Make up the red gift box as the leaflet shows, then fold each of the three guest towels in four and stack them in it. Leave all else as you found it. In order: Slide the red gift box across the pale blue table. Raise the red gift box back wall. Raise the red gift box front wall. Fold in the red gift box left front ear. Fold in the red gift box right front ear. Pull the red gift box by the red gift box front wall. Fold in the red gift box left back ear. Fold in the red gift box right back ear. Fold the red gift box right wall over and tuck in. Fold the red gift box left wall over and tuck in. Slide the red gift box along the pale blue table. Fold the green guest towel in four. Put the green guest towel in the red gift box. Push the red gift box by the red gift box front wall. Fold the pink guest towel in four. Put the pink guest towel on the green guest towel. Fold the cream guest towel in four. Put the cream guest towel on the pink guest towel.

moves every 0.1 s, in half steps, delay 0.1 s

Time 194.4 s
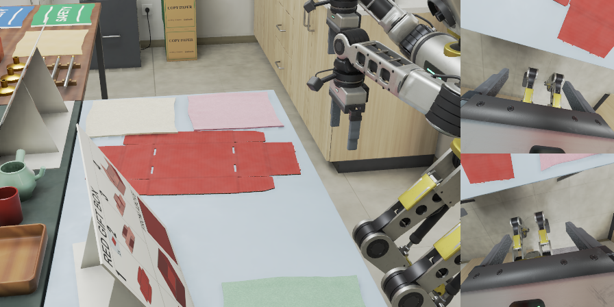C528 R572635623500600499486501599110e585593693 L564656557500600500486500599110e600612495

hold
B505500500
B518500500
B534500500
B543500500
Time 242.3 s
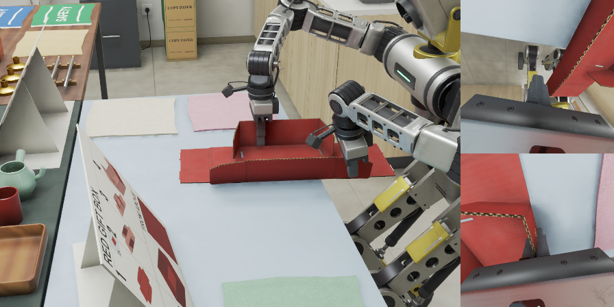C528 R520683601501600493494507600002e544615671 L570676544520595526490476597000e604628473

L505518509
hold
hold
L511500517
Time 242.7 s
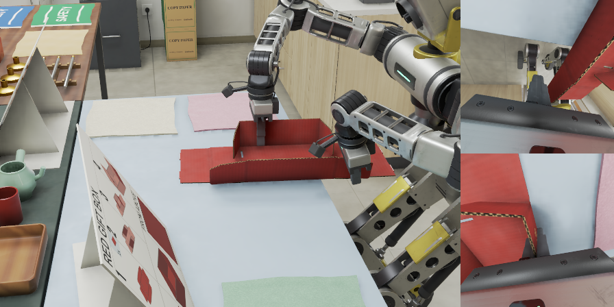C528 R520683601501600493494507600002e544615671 L572679545520595526490476597000e604629473

L522500536498502501500e481488508
L523500546e469484516
L515500550500500503500
L506500552501500507500
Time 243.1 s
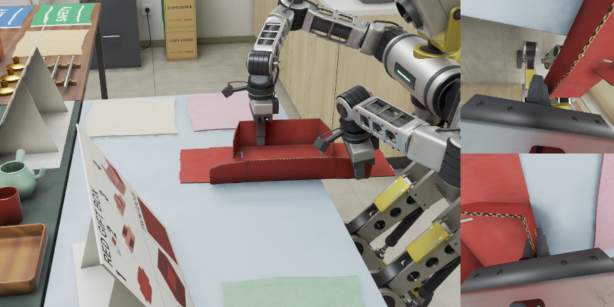C528 R520683601501600493494507600002e544615671 L576679553519595524491477597000e598626476

L498500554500500510500
L487500553500500510500
L476502549500500510500
L468502542500500510500
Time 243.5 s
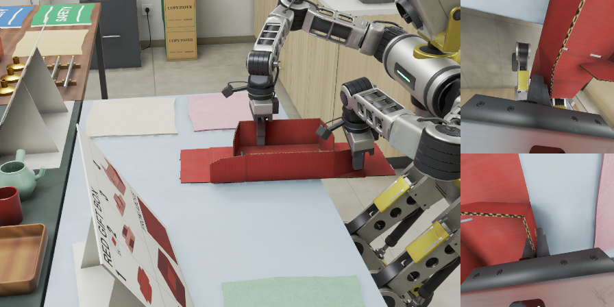C528 R520683601501600493494507600002e544615671 L574679565511596524493477597000e587624483

L461500538499500511500
L456500529499500511500
L453500521500500510500e478490521
L452500511
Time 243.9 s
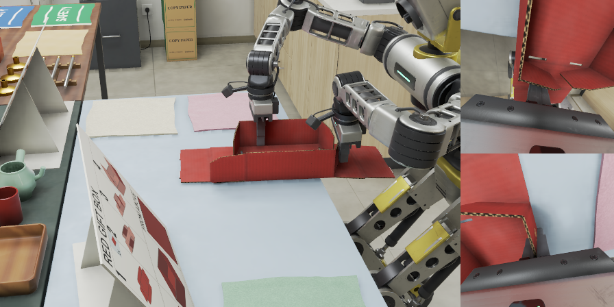C528 R520683601501600493494507600002e544615671 L565679572504597524495477597000e580623489

L453502503500500503500
L456502494
L461502491
L466500487
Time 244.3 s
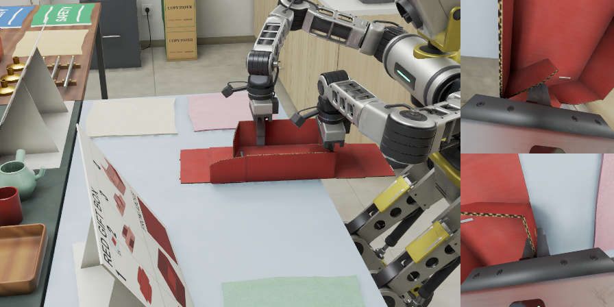C528 R520683601501600493494507600002e544615671 L557679572502597524495477597000e578623490

L470500486
L479500487
L487502490
L492502494
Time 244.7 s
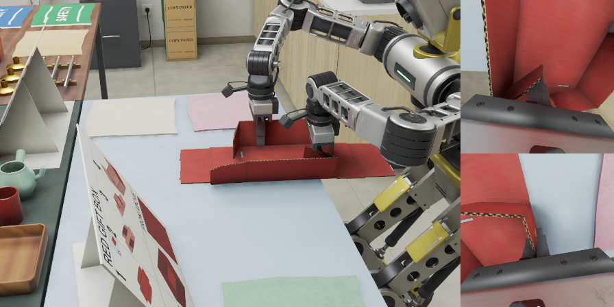C528 R520683601501600493494507600002e544615671 L552679569503597524495477597000e579624490

hold
hold
hold
L514496507
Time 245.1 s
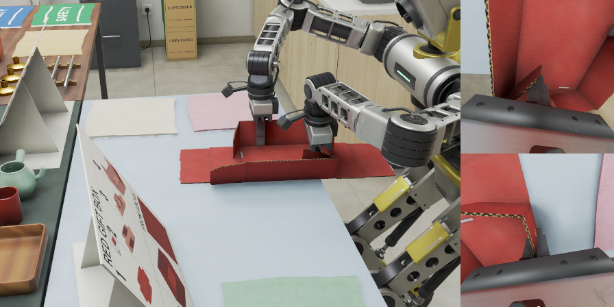C528 R520683601501600493494507600002e544615671 L551679569502597524495477597000e579624490

L529490513
L546480511
L558472507e515478490
L560466494e526476481
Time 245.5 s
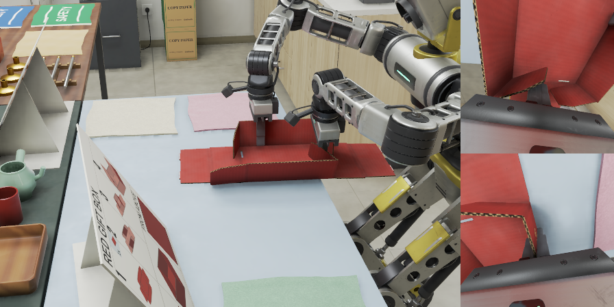C528 R520683601501600493494507600002e544615671 L559676571502597523495477597000e580621489

L556464483e535478473
L547458472
L536454465
L521454462
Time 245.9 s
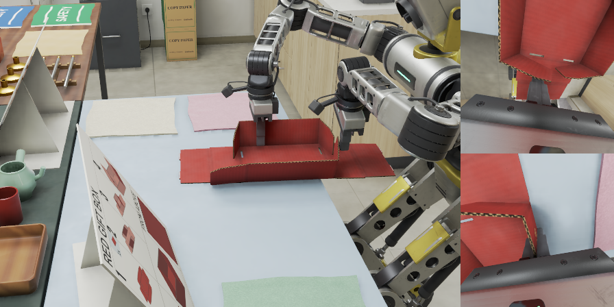C528 R520683601501600493494507600002e544615671 L570667566502597524495476597000e589617483

L502460459
L476474455500500500500
L453490453500500503500
L445500452
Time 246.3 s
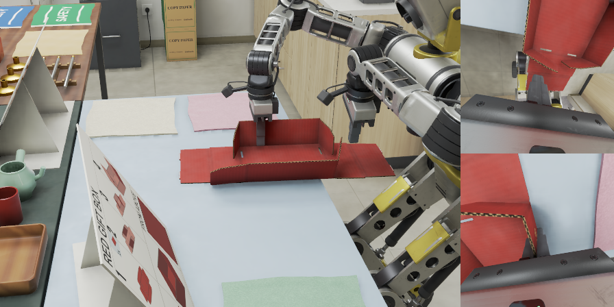C528 R520683601501600493494507600002e544615671 L568659557501597524495476597000e596619478

L442502452500500503500
L440502456500500503500
L440504462500500503500e498502501
L436508475498500504500e487500506
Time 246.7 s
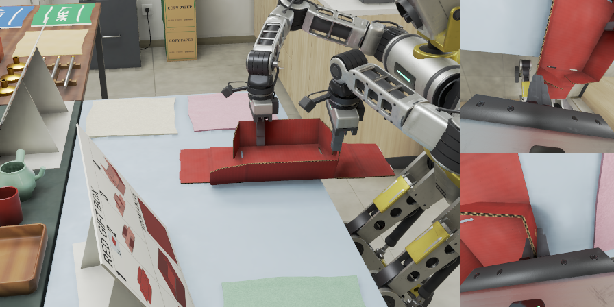C528 R520683601501600493494507600002e544615671 L556659547500597524496476597000e598621477

L429512486499500506500e475500513
L427514490499500506500
L427514490
L427514490498500504500
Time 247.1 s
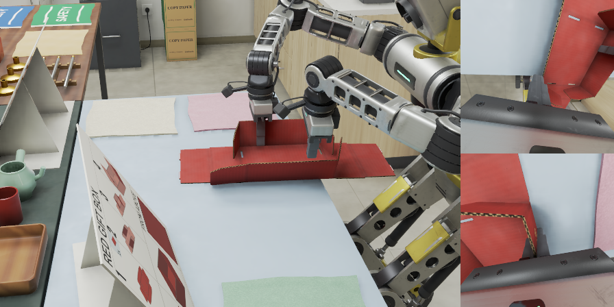C528 R520683601501600493494507600002e544615671 L539662544497597524497476597000e591621480

L427516490499500506500
L428516492
L428514492499498506500
L427514490499500506500
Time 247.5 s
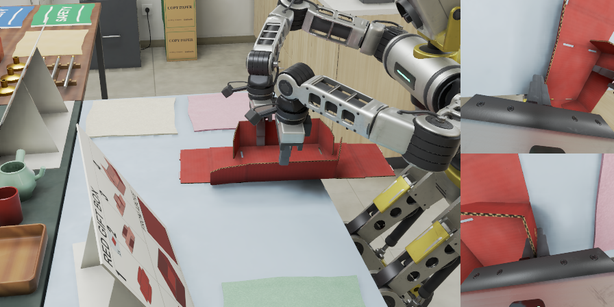C528 R520683601501600493494507600002e544615671 L525665542494597524497476597000e584623486

L428516492499500506500
L432526496e466506531
L437536503500500503500e469508531
L441542507500500503500
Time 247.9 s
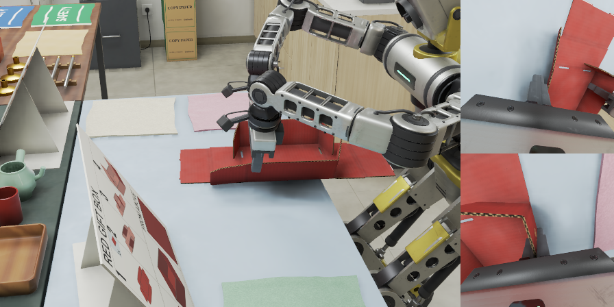C528 R520683601501600493494507600002e544615671 L509671541491597523498476597000e576625492

L445544509
L454538507500500503500
L467526504
L484514503
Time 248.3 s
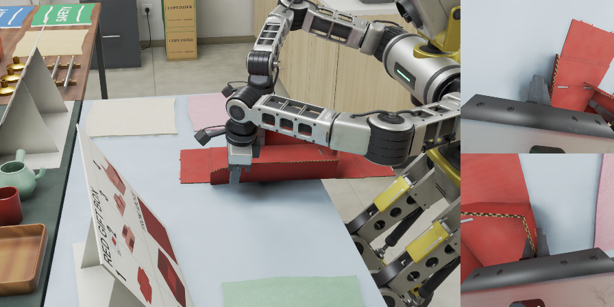C528 R520683601501600493494507600002e544615671 L500678542490597523499476597000e570628499

hold
hold
hold
L483500517
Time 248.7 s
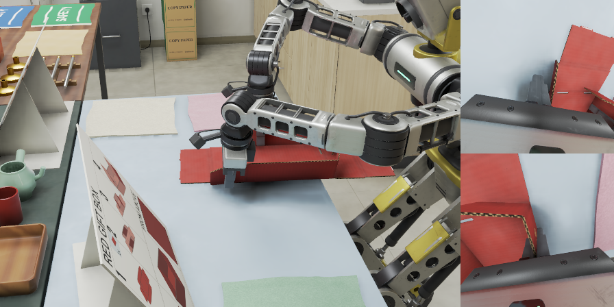C528 R520683601501600493494507600002e544615671 L499679543490597523499476597000e570629500

L470502536
L473502549
L482502551
L493502555
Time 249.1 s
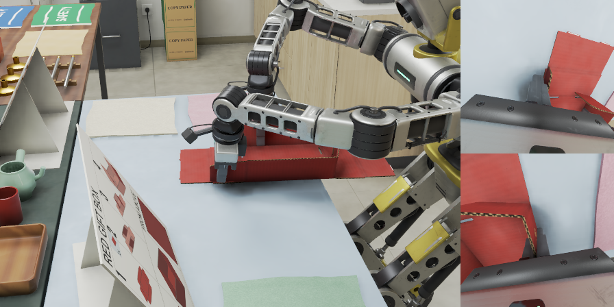C528 R520683601501600493494507600002e544615671 L494679552490597523499476597000e564629508

L502502556
L515502555
L525500552
L534500544
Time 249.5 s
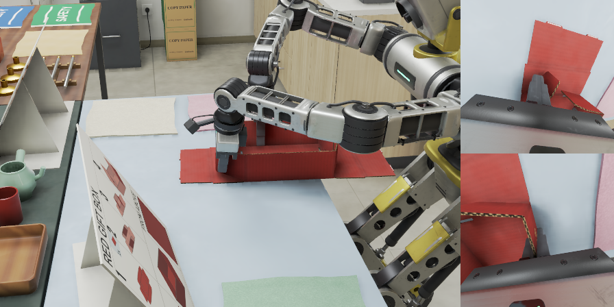C528 R520683601501600493494507600002e544615671 L498679565489597523499477597000e563628512

L539500535
L543502524
L546502514
L545502507e515490474
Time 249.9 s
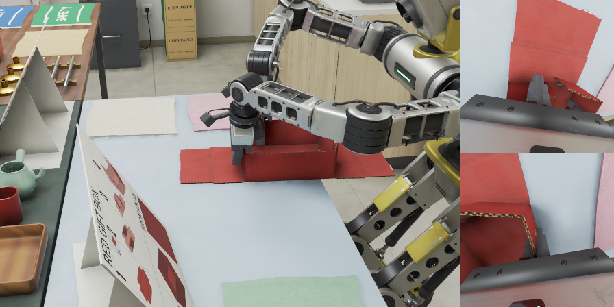C528 R520683601501600493494507600002e544615671 L507679569489597523499477597000e565628508

L544500500
L539500494
L532502489
L527502488
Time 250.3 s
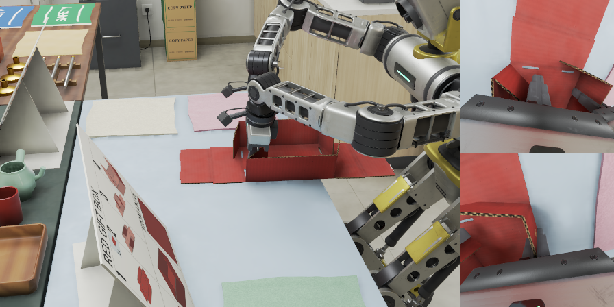C528 R520683601501600493494507600002e544615671 L515679568489597523499476597000e568626502

L521502488
L512502493
L503502497500500500500
hold
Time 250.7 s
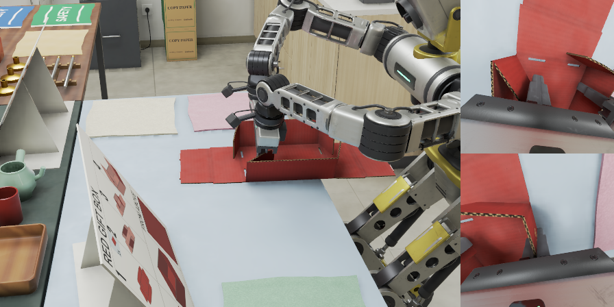C528 R520683601501600493494507600002e544615671 L518679567489597523499476597000e570626499

hold
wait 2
L497502500
hold
L499502498
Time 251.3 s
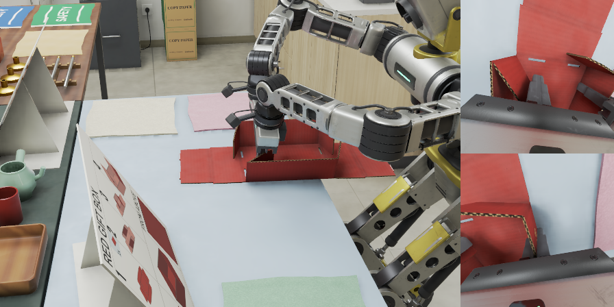C528 R520683601501600493494507600002e544615671 L517679567489597523499476597000e570626499

hold
hold
L485496504
L471490509
L455484509
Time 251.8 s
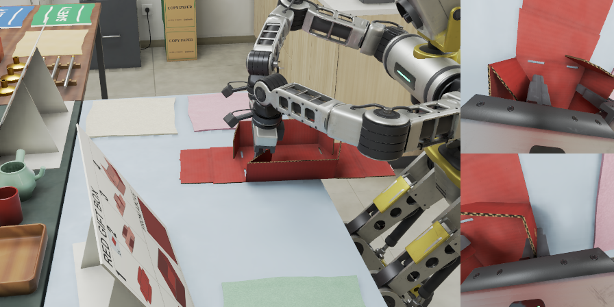C528 R520683601501600493494507600002e544615671 L515678568489597523498476597000e569626501

L443476503
L441470492
L445466481
L453462469
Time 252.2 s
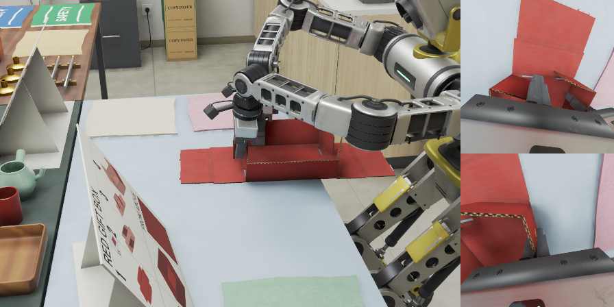C528 R520683601501600493494507600002e544615671 L501671565489597523499476597000e565624509

L461458465
L472454463
L485454463500498500510
L507462458497498500508
